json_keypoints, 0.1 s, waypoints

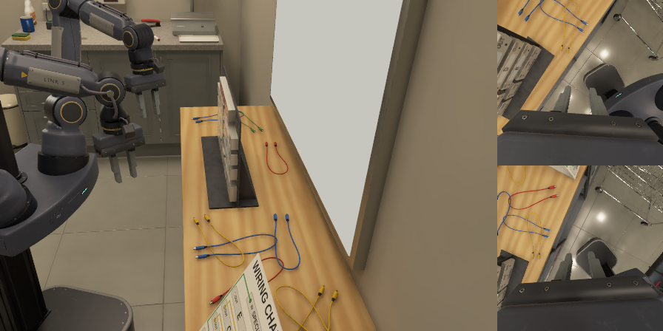R 434 -120 349, 10 -6 -99, -60 -80 -1, 30. L 372 177 386, 13 -10 -99, -61 -80 0, 35. Base. Camera 923 -975 950, -17 84 -51, 97 22 4
{"right": {"points": [422.5, -112.9, 468.4, 449.3, -99.7, 349.5, 419.0, -139.8, 348.9]}, "left": {"points": [356.8, 188.7, 504.7, 355.7, 155.1, 386.3, 388.8, 198.5, 386.3]}, "base": [0.0, 0.0, 0.000]}

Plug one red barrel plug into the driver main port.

{"right": {"points": [421.7, -112.7, 468.9, 448.6, -99.4, 350.0, 418.4, -139.6, 349.3]}, "left": {"points": [356.8, 188.5, 504.7, 357.8, 157.0, 386.3, 387.6, 195.9, 386.4]}}
